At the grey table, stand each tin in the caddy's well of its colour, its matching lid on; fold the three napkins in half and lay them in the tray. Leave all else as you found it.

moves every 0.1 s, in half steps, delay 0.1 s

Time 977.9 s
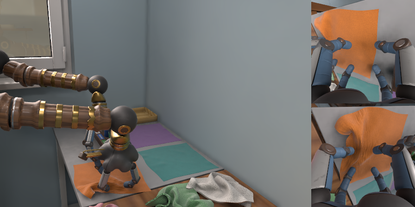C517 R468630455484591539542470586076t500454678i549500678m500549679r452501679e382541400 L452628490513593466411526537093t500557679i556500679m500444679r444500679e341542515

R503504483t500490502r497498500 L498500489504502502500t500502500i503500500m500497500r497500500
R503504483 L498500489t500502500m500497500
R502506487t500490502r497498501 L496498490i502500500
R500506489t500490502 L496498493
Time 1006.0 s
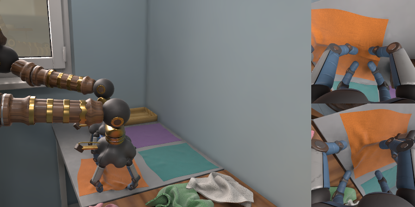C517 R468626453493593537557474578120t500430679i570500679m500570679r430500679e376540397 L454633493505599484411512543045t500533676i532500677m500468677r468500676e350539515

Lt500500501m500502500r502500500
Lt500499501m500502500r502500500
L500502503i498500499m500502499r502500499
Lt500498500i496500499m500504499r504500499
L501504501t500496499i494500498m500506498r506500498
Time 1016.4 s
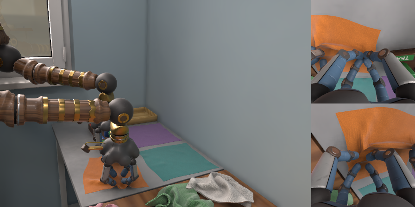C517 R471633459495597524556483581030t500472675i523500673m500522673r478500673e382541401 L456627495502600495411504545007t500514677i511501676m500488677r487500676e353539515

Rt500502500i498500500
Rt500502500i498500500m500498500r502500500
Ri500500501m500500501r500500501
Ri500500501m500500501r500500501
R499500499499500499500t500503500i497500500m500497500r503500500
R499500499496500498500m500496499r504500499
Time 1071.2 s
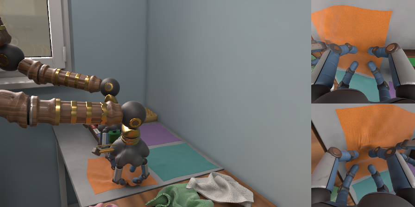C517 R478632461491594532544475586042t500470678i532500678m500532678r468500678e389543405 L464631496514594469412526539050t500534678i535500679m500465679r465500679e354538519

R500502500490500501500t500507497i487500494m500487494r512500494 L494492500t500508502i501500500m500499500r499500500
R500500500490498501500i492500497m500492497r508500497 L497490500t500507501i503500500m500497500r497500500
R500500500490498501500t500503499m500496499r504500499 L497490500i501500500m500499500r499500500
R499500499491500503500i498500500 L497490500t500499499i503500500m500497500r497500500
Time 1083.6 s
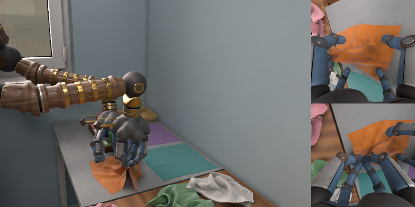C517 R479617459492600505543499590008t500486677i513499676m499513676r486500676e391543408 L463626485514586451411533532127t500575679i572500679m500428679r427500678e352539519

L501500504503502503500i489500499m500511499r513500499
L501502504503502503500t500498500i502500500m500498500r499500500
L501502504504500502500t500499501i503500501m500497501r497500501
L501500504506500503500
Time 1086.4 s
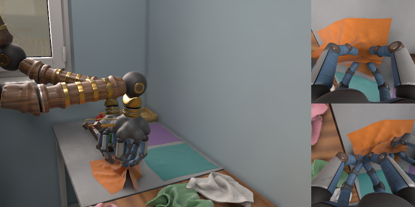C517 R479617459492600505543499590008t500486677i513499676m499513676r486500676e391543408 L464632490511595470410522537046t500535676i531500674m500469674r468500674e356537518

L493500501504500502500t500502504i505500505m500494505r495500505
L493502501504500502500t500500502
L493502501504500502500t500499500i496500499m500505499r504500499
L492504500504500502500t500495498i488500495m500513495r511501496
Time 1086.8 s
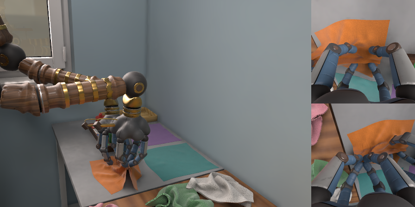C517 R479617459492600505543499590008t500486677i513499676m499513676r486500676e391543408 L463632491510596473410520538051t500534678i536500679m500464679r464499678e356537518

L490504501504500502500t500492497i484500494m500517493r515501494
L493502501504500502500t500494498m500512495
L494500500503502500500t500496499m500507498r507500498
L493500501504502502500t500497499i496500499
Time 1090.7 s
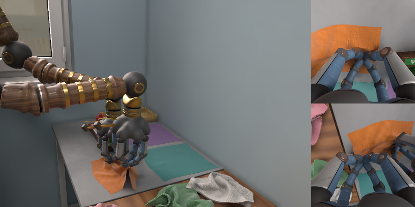C517 R479617459492600505543499590008t500486677i513499676m499513676r486500676e391543408 L461633492498600494409501541010t500517675i514501675m499488674r486500674e363535515

L497486500t500501501m500499501r499500501
L497486500
L497486500
L497484500t500499500i499499500m500501500
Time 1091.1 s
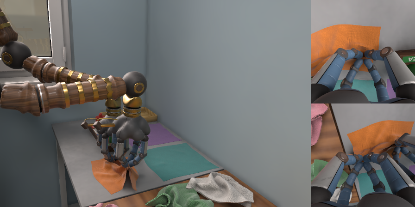C517 R479617459492600505543499590008t500486677i513499676m499513676r486500676e391543408 L461630492499600494409501541013t500519677i515501676m500486676r485500676e362535516

L497484500
L497486500r501500500
L499488501i499500500
L499490501
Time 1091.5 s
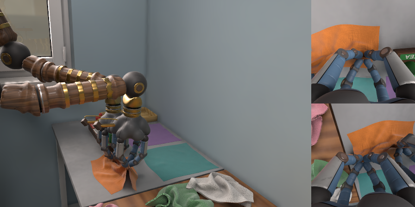C517 R479617459492600505543499590008t500486677i513499676m499513676r486500676e391543408 L461627492499600494409501541012t500518677i514500676m500486676r485500676e362535516

L497490500t500499500m500501500
L497492500r501500500
Li499500500
Li498500500m501502500
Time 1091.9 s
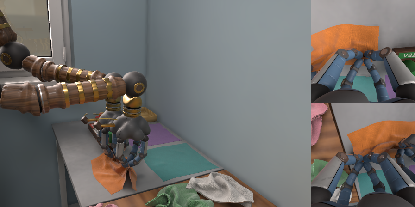C517 R479617459492600505543499590008t500486677i513499676m499513676r486500676e391543408 L461626492498600494409501541011t500517677i514500676m499487676r486500676e361535516

Lt500499500
Li498500499r501500500
Lr502500500
Lt500499500i497499499m501502499
Lr502500499
Lm501503499
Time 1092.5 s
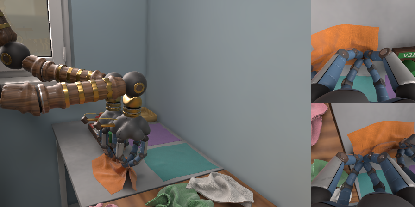C517 R479617459492600505543499590008t500486677i513499676m499513676r486500676e391543408 L461626492498600494409501541009t500516677i514501677m499487677r486500676e361535516

Lt500499500r502500499
hold
Li497499498
L497496500t500499499i496499498
R496494498500500497500 L499492501
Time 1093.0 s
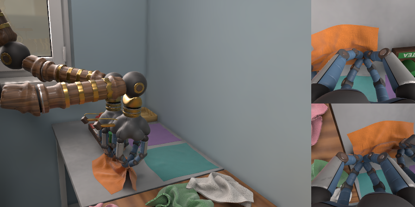C517 R479617459492600505543499590008t500486677i513499676m499513676r486500676e391543408 L461625492498600494409501541008t500515677i514501677m499487677r487500676e361535516

R496490496500498497500 L498486504
R496486496502496496500 L498482504500498497500t500499500
R496482496502496496500 L498478504
R496480496502496496500 L500476506
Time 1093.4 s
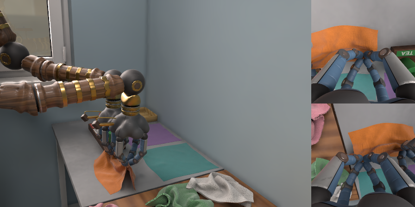C517 R479614458495600506541497591008t500486677i513499676m499513676r486500676e389543406 L461622493500600494408502540008t500515677i513501677m499487677r487500676e360536516

R497482494502496496500 L500476506500498497500
R499482496503496494500 L500476506m501503498r503500499
R497482497503498494500 L500476506500500497500
R497480500 L501474504500500497500
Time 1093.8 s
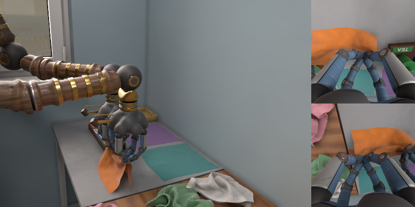C517 R479610457499600507539494592008t500486677i513499676m499513676r486500676e387542403 L462617494502600494408504539008t500515677i513501677m499487677r487500677e358537516

R497482500500500497500 L500476506500498497500
R499482501 L501476507
R499482501 L503476506501498499500
R501480501501498499500 L504474504502498496500
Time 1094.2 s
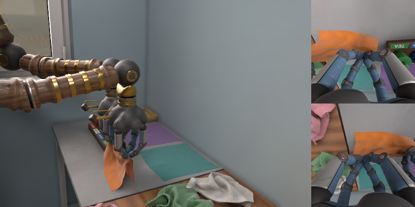C517 R479606457500600508539493592008t500486677i513499676m499513676r486500676e387542403 L463611495503600495408505538008t500515677i513501677m499487677r487500677e358537517

R501480501 L501474504
R501482501500500497500 L501476504501500499500
R501482501500500497500 L504476504501500499500
R503482503 L504476504500500497500
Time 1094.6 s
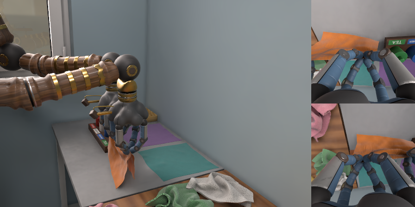C517 R480602458502600508538492592008t500486677i513499676m499513676r486500676e387542403 L464606496505600495408507538008t500515677i513501677m499487677r487500677e357537517

R504482504501500499500 L503476506500498497500
R504482504 L504476504
R506480503500500497500 L504476504503500497500
R506480503 L504476504
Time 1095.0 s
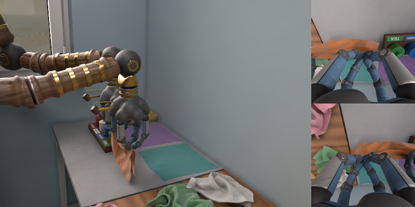C517 R482598458503600509538491592008t500486677i513499676m499513676r486500676e388543404 L466601497507600496408508537008t500515677i513501677m499487677r487500677e358537517

R504482504500500497500 L504476504500500497500
R507482504 L505476506500498497500
R508482506501498499500 L504478504
R508484506 L506478503503500497500
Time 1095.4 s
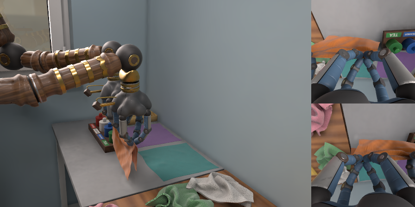C517 R484595460504599510537490592008t500486677i513499676m499513676r486500676e390543406 L467596498509600497407510537008t500515677i513501677m499487677r487500677e358536518

R504486504500500497500 L504480504
R503490503 L501486501
R500494503 L499492501499500499500
R499496501
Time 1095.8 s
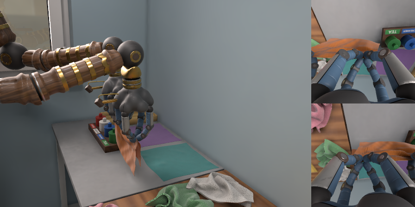C517 R485593460505599510537489592008t500486677i513499676m499513676r486500676e390543407 L468593499510599497408510537008t500515677i513501677m499487677r487500677e359536518

L497498500
hold
hold
hold
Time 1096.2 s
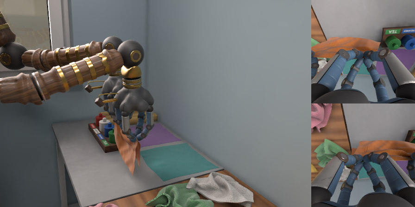C517 R485593460505599510537489592008t500486677i513499676m499513676r486500676e390543407 L469593499510599497408511537008t500515677i513501677m499487677r487500677e359536518

hold
hold
hold
hold
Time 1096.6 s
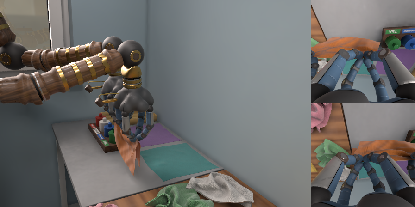C517 R485593460505599510537489592008t500486677i513499676m499513676r486500676e390543407 L469593499510599497408511537008t500515677i513501677m499487677r487500677e359536518

hold
hold
hold
hold
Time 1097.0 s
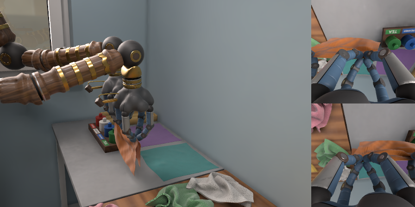C517 R485593460505599510537489592008t500486677i513499676m499513676r486500676e390543407 L469593499510599497408511537008t500515677i513501677m499487677r487500677e359536518

hold
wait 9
R504496504501500499500 L504496504501498499500
R514494509503498497500 L512494510502498496500
R525494515503498494500 L521494513502498496500
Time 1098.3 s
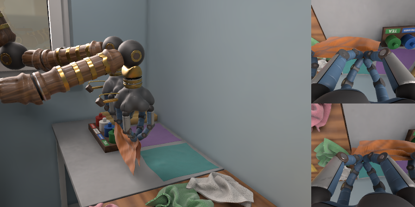C517 R487592461506599511536488592008t500486677i513499676m499513676r486500676e391543408 L470592500512599498407512536008t500515677i513501677m499487677r487500677e360536518

R533492521502498493500 L526492519503496494500
R540490528503494492500 L533490526503494492500
R544488535505492490500 L537490531505494490500
R546490537505492490500 L537490534505492490500
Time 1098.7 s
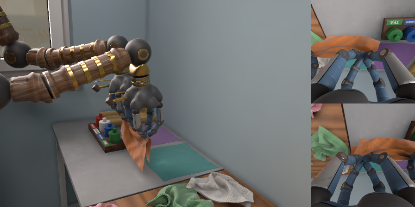C517 R496591468511598513532484593008t500486677i513499676m499513676r486500676e397544413 L478591505517599501407515533008t500515677i513501677m499487677r487500677e364534519

R546490540505492490500 L534490534503490492500
R541492541505492490500t500502499i497501499m501497499r503500499 L529492533504490493500
R540494542505490490500i496501498m501496497r505500498 L524494535504488493500
R535494546503488492500i497501499m501497499r503500499 L519494537502486493500
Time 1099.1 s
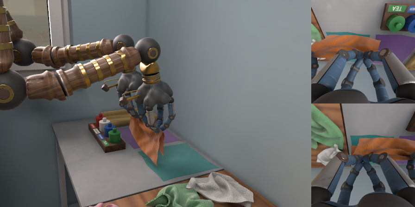C517 R507589477516597518524479595007t500486677i513499676m499513676r487501676e403544420 L486590513522597506405519526008t500515677i513501677m499487677r487500677e367532521

R532494552502486490500t500503499i496501498m501496498r504499498 L514496541502486493500
R529496557502484490500t500504498i494501497m501494497r506499497 L510496546502484493500
R528496562502482493500t500503499i495501498m501496498r505499498 L506496547502482493500
R525496564502482493500t500504498i494501497m501494497r506499497 L503496547502482493500
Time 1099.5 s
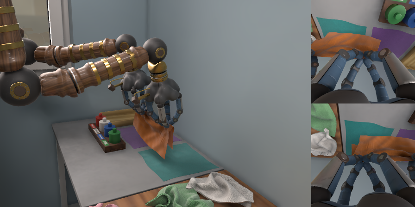C517 R514589488519596521512477596006t500486677i512499676m499513676r487501676e408543426 L489589522525596509404523515008t500515677i513501677m499487677r487500677e368532522

R522496567500482492500t500505497i493501496m501493496r508499496 L500498550502480496500
R516496567500482492500t500506496i491501495m501491495r510499495 L494498549502480496500
R511494567502480490500t500507496i490501494m501490494r511499494 L490496545500480494500
R505494564503480492500 L486496541500480494500
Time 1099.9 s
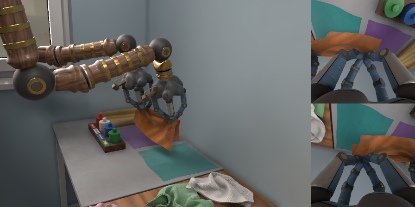C517 R519588505521595524494476597005t500487677i512499676m498512676r488502676e415541436 L489589534527595514404527499008t500515677i513501677m499487677r487500677e366533524

R501496559502482493500 L483496541500480494500
R501496559502482493500 L480496538499480496500
R498498559500480494500t500503498i495501497m502494497r506498497e514490536 L480496538500480497500
R495496562502480496500t500504498i493501497m502493497r507498497 L480498538500480497500
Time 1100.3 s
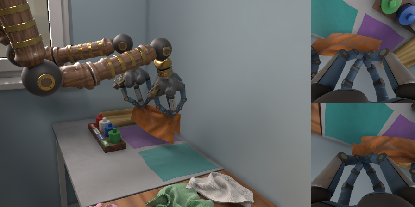C517 R520588517522594528481476595005t500487677i512499676m498512676r488502676e418540440 L486588542528595517406530486008t500515677i513501677m499487677r487500677e363534524

R494496563503480494500t500503498i495501497m501494497r506498497 L478498538499480496500
R494496563502478493500t500503499i496501498m501496498r504498498 L476496536499480496500
R491496563500478494500t500502499i497502498m501497498r503498498 L475496537499478496500
R490494565503480494500t500503499i496502498m501496498r505498498 L475496537499478496500
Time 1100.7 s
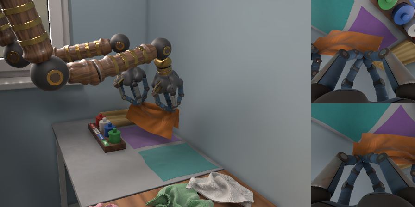C517 R519588534520593532463477590006t500486677i512499676m499512677r487501677e422537449 L481588551527594521411533468008t500515677i513501677m499487677r487500677e358536525

R487496565503480494500t500505498i494501497m501494497r507499497 L475498535499478496500
R485496563503478494500t500506497i492501496m501492496r508499496 L474498533500478494500
R483496563503478494500t500507496i490501495m501490495r510499494 L474498533500480494500
R481496565503480494500t500508495i489501494m501488493r511498493 L474498533500480494500
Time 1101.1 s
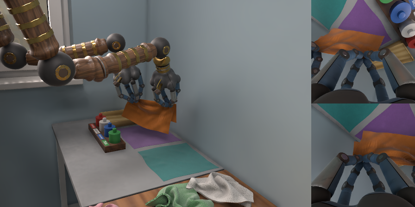C517 R517588547518591537449477583006t500487678i512499676m499512677r488502677e424535453 L476588558528593524418536456008t500515677i513501677m499487677r487500677e355537524

R478498562502480496500t500506497i491501496m501491495r509498495 L471498533500478494500
R477498560504480496500t500505497i493502496m501492496r508498496 L472498532500480494500
R477498557504480496500t500506497i492502496m501491495r509498495 L474498530500480497500
R478496559504480496500t500507496i491502494m501489494r511498494 L472498529500480497500
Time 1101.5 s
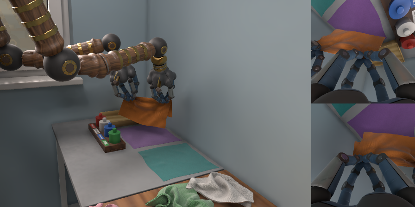C517 R512588563514590541434477572006t500487677i511498677m499512677r488502677e427532460 L470588567527592528429539442008t500515677i513501677m499487677r487500677e350539523

R477498560504480496500t500508496i490502494 L472500529502480496500
R476498559504480496500 L474500530502480496500
R473498559504480496500 L475498532503480494500
R473498559506480497500m501488493r512498493 L474498530503480494500
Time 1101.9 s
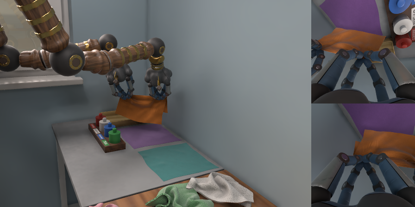C517 R506588577510588546423478560005t500487678i511498676m499512677r488502677e429529466 L464588574525591533440542432008t500515677i513501677m499487677r487500677e347540523

R473498559506480497500t500507496i491502495m501490494r510498494 L475498529502480496500
R473496559506482497500t500508495i490502494m501488493r512498493e510476540 L476498530503480497500
R474498557506482497500 L479500531503482497500
R474498557506482497500t500506497i492502496m501490495r510498495 L479498531502482496500
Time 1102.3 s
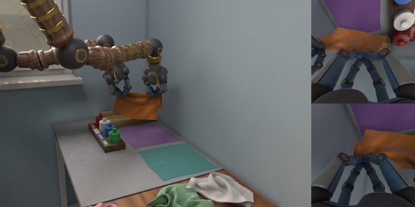C517 R501588589505587550416477549005t500487677i511498676m499512677r488502677e431525471 L460588580523590537451544425008t500515677i513501677m499487677r487500677e345540523

R474498552504482499500i493502497m501492496r508498496 L479498528502482496500
R476496545504486499500i492502496m501490495r510498495 L482498522503486497500
R481496535504488499500t500508495i490502494m501488493r511498493 L485498519503488497500
R487498524503492497500t500507496i491502495m501490494r510498494 L488498514503490497500
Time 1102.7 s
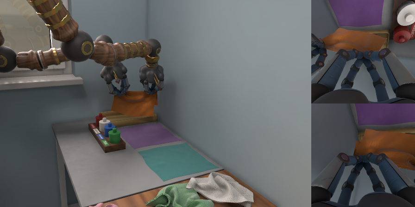C517 R495588601499585553410477536005t500487678i511498677m499512677r488502677e434519480 L456588587520589542463546420008t500515677i513501677m499487677r487500677e344540523

R492496515501494499500t500504498i496502498m501494497r506498497 L493498507
R494498505t500503499i497502499m501496498r504498498 L496498501501498501500
hold
Ri497502498
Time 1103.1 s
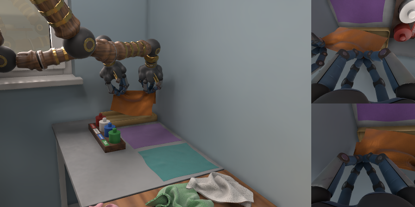C517 R494588604498585553409477533006t500487678i511498677m499513678r488502677e434518481 L455588589519588543465547419008t500515677i513501677m499487677r487500677e344540523

Rm501494497r505498498
hold
Ri496502498
L500498497499500499500
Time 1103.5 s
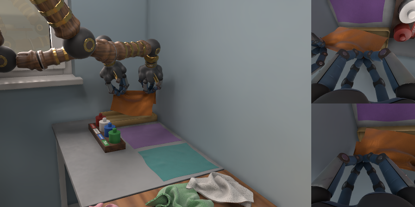C517 R494588604498585553409477533007t500487679i512498677m500513678r488502678e434518481 L455588589519588543465547419008t500515677i513501677m499487677r487500677e344540523

R499496496
hold
R500498497
hold
Rm500494497
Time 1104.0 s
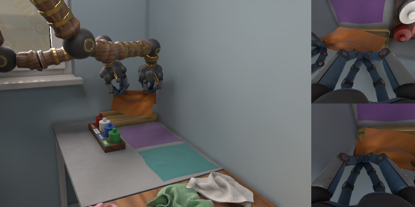C517 R494588603498585553409477533007t500487679i512498677m500513678r488502678e434518481 L455588589520588542465547419008t500515677i513501677m499487677r487500677e344540523

hold
hold
R496498501503500500500 L496498501
R493498510 L493498507503498500500
